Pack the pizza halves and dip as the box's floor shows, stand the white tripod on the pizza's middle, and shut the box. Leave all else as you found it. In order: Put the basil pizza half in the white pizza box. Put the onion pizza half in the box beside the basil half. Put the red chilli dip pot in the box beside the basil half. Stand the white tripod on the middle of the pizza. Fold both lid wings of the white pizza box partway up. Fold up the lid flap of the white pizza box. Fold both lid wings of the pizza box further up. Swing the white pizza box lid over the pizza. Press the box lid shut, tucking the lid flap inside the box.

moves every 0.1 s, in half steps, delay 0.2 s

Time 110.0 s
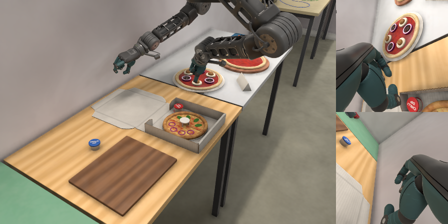C534 R442667576443580482461454420029t516516607i516577607m506543574r490541566e535604665 L528660557471596503489500401009t517470606i518436608m506457575r490460566e576575461

R541524485507470510500e482496514
R526516492504480505500e489496509
R512508497e495498504
Re496498502
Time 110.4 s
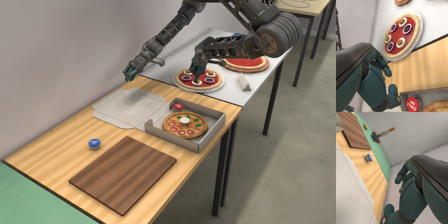C534 R450672571440575472488457411029t516516607i516577607m506543574r490541566e532603668 L528660557471596503489500401009t517470606i518436608m506457575r490460566e576575461

R500500500500500500500
hold
R500500500
B500500498
B500500488
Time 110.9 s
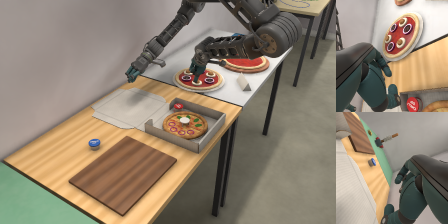C534 R451673571440574471490456411029t516516607i516577607m506543574r490541566e531603668 L528660557471596503489500401009t517470606i518436608m506457575r490460566e576575461

B500500473
B500500455
B500500441
B500500431
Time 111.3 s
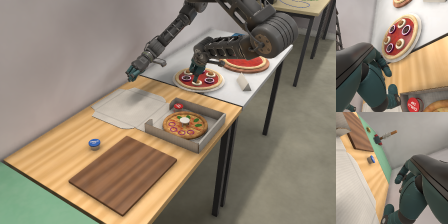C534 R452673576438574475484456411029t516516607i516577607m506543574r490541566e538603668 L527660557471596505482500402009t517470606i518436608m506457575r490460566e569575458

B500500425
B500500424
B500500426
B500500434
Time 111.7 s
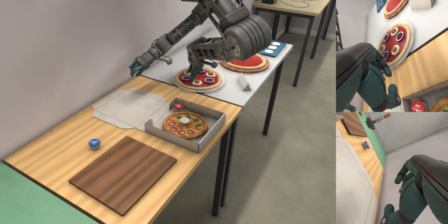C534 R455673592435575487467456416029t516516607i516577607m506543574r490541566e558603665 L525660558472596511463500407009t517470606i518436608m506457575r490460566e547575453

B500500445
B500500460
B500499476
hold
